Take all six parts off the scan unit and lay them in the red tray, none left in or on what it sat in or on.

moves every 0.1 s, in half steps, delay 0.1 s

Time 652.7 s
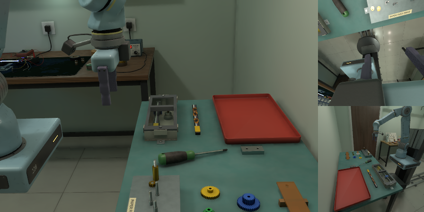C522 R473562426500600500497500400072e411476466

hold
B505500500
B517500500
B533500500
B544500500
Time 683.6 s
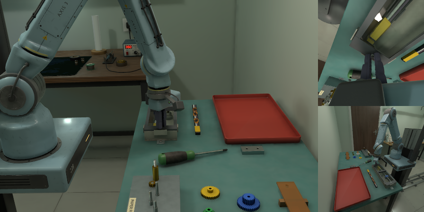C522 R497614487500600499557500582007e465490470

R505498503502424500500
R502500502502470500500
hold
R500500502
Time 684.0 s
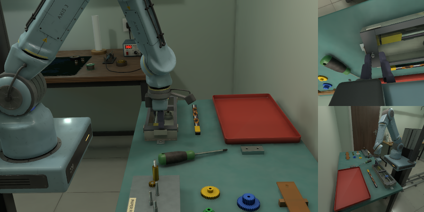C522 R497614487501600500505500600018e466491465

hold
hold
R496500499500548500500
R493500497500598500500
R492500499500618500500
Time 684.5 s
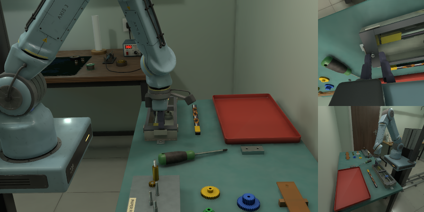C522 R497614487500600500518500598018e466490466

R492500501500620500500
R495500505500620500500
R497500507500618500500
R497500509500620500500e488498549
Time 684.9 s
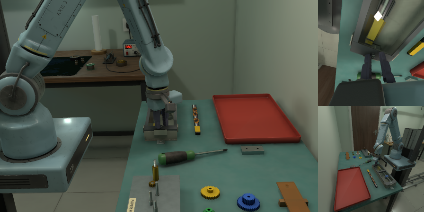C522 R496614488500600500588500548018e463489474

R499500508500618500500
R501500508498618500500
R503500506498618500500
R505500507500618500500
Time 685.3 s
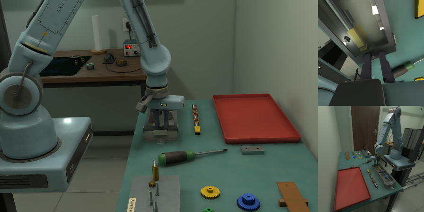C522 R495614489500600500592500461018e461489484

R507500505500620500500
R509500505500618500500
R509500503500618500500e489512553
R508500499500618500500e489516555
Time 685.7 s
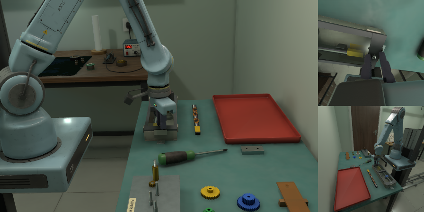C522 R497614491500600500528500404018e459490492

R508500499498618500500e491516552
R508502497498618500500e493518550
R507502495500618498500e493520552
R505500493500618498500
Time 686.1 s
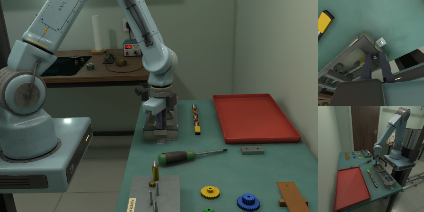C522 R498614490500600500443500418018e457494504

R503500493500618500500
R503500491500618500500
R501500492500620500500
R499500492500620500500
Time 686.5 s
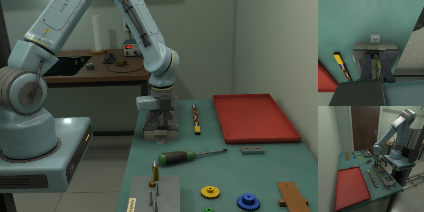C522 R499614489500600500400500493018e455499515

R497502492500616498500
R495502493500616498500
R493500495502618498500
R492500499502618500500e489550555
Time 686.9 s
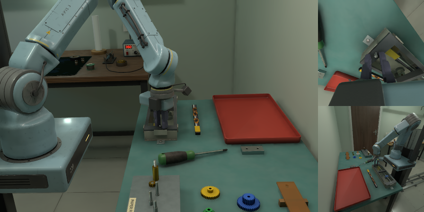C522 R499614487500600500432500573018e454507527

R492500503500610500482e487552553
R494502503500570500500
hold
R500500498
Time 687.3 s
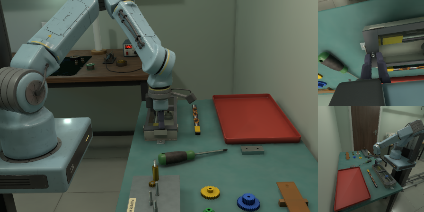C522 R497614488500600501500499600009e452516536

R500500498498500500500
hold
R500500498498490500500
R502500498498448500500
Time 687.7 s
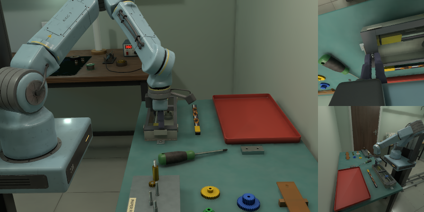C522 R497614488500600501502499600008e451517537

R504500497500404500500
R504500499500382500500
R504500497498378500500
R504500497498376500500
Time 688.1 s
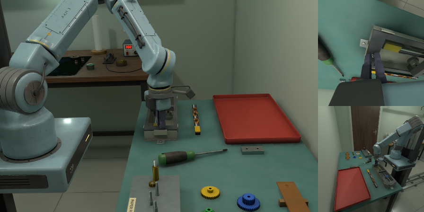C522 R498614488500600501447499585008e452509529

R504498497498376500500
R504498497498378500500
R506498497498378500500e511468447
R506498497498378498500
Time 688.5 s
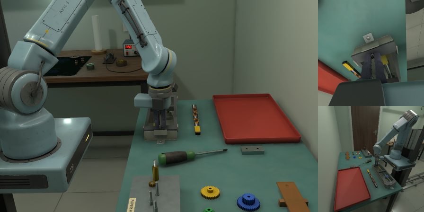C522 R497614489500600501401500512008e454500517

R506498497498378498500
R506498497498376498500
R508496497500378498500
R508496497500378498500
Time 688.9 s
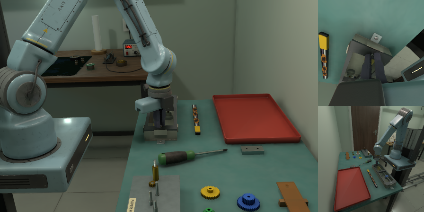C522 R497614490499600501428499430008e456494506

R508496497499376496500e506484454
R508496497501376496500e506486454
R508496499501376496500
R508496499501378496500
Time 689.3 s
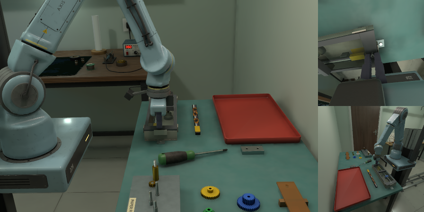C522 R496614490498600500510500400008e459491495

R510494498501378496500
R508494501503376495500
R508494501504376497500
R508494501504378497500
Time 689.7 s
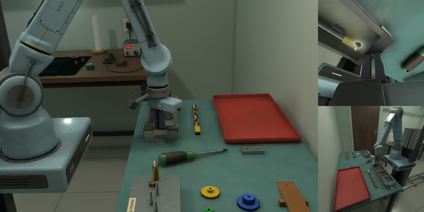C522 R495614489498600499583501445008e460489486

R508494501504376497500
R509492503504376497500e503496461
R509492503504376497500
R507492503504378497500
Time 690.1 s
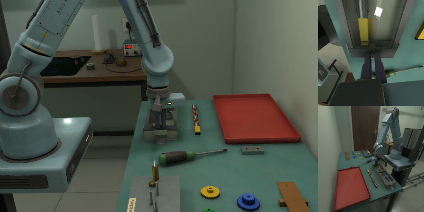C522 R496614488499600499595501530008e463489477

R507492503504378499500
R507492503502376500500
R506494501502388500500
R504498501502430500500
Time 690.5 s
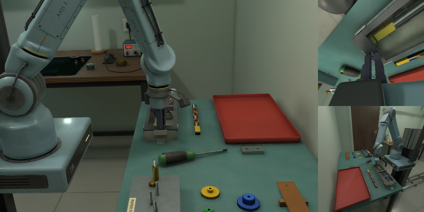C522 R497613488500600500535500594008e464489468

R502500500502476500500
R500500500500496500500
hold
R500496502500504500500
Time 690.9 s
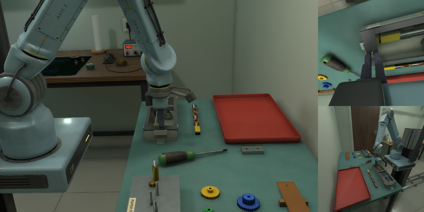C522 R497612487500600500504500600008e465490464

R509478503500528500500
R519462505500554500500
R544462508500582500500e486490523
R568474514500604500500
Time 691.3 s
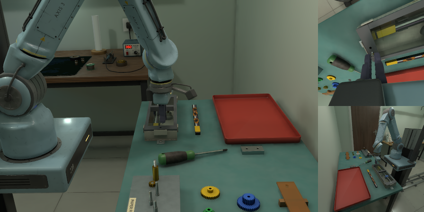C522 R499608488500600500524500597008e462488465

R580486518500612500500
R582494518498612500500
R582498518498612498500
R582500518500612498500
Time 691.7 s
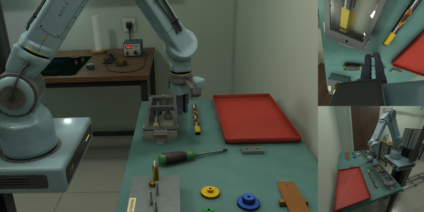C522 R515604491499600500587500549008e466491473

R582500518500612498500
R582502518500612500500
R582504518498614500500
R580508516498612498500e535554559
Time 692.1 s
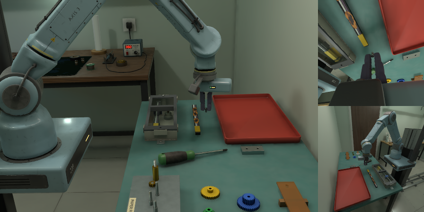C522 R533604496500600500594500467008e473499483

R578520519500612498500e537562559
R570532516500610498500
R551544511500600500500
R528546507500580500500
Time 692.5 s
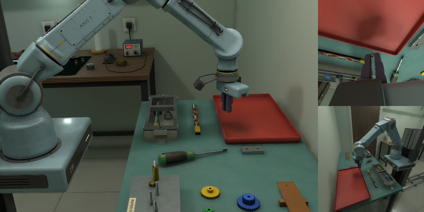C522 R550608499500600500538500408008e482512495

R513530502500548498500
hold
hold
R500500498
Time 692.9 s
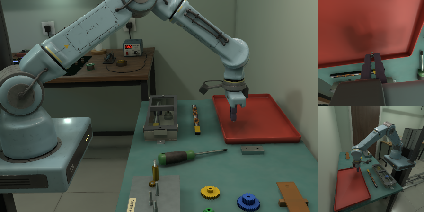C522 R554615500500600500500500400008e485520499

hold
hold
R500522500
R500542500
R500538500
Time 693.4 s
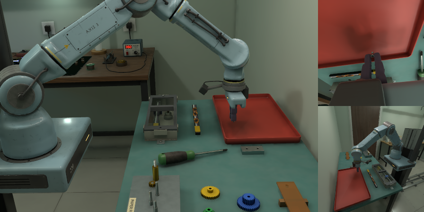C522 R554616500500600500501500400008e485520499

R500518500500500500510
R500506500
hold
hold
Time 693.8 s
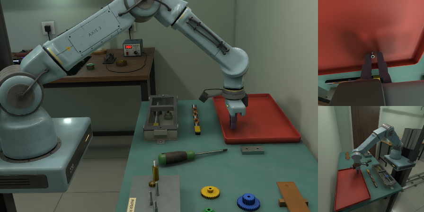C522 R554622500500600500501500400018e487523499

hold
hold
R500470502500522500500
R497440507500548500503
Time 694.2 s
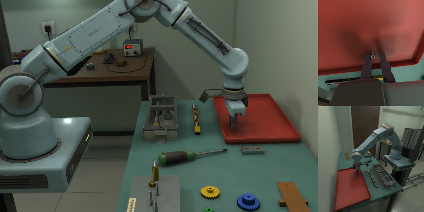C522 R554622500500600500501500400018e487523499

R483418521500574500500
R468418536500594500500
R447440556500602498500
R431470571500602500500e427476580
